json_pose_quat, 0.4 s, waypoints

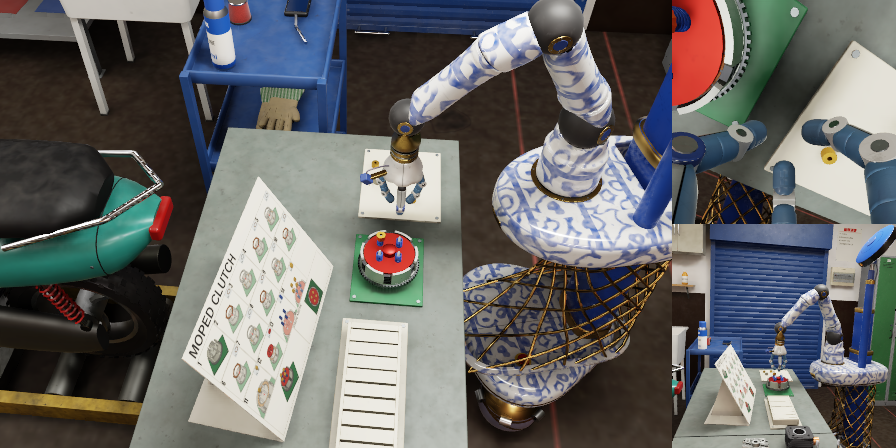R 449 -7 96, 0 0 -100, -25 -97 0, 31, tips 0 -23 146, 21 12 146, -20 12 146. Base. Camera 735 972 1212, -9 -64 -76, -99 15 -1
{"arm": {"position": [0.449, -0.007, 0.096], "rotation": [0.000, -0.992, 0.124, 0.002], "gripper": 0.031, "thumb": [0.000, -0.023, 0.146], "index": [0.021, 0.012, 0.146], "middle": [-0.020, 0.012, 0.146]}, "base": [0.000, 0.000, 0.000]}

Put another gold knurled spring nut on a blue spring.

{"arm": {"position": [0.425, -0.040, 0.080], "rotation": [0.000, -0.954, -0.300, 0.001], "gripper": 0.032, "thumb": [0.000, -0.024, 0.146], "index": [0.021, 0.011, 0.146]}}
